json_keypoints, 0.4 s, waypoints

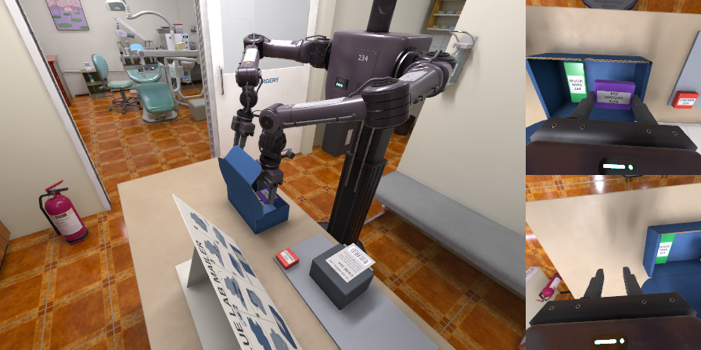R 487 -219 161, 26 0 -96, 0 100 0, 35. L 517 44 101, 10 0 -99, 5 100 1, 65. Base. Camera 880 582 635, -45 -69 -57, -85 53 2
{"right": {"points": [455.3, -219.4, 276.4, 486.9, -246.6, 160.6, 486.9, -191.8, 160.6]}, "left": {"points": [504.8, 43.5, 220.4, 518.9, 86.4, 101.3, 514.9, 1.1, 100.7]}, "base": [0.0, 0.0, 0.000]}

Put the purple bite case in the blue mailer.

{"right": {"points": [455.4, -219.1, 276.6, 487.0, -246.3, 160.8, 486.9, -191.5, 160.8]}, "left": {"points": [506.0, 34.6, 220.1, 518.8, 75.6, 100.8, 518.2, -6.3, 100.7]}, "base": [0.1, 0.2, -0.001]}
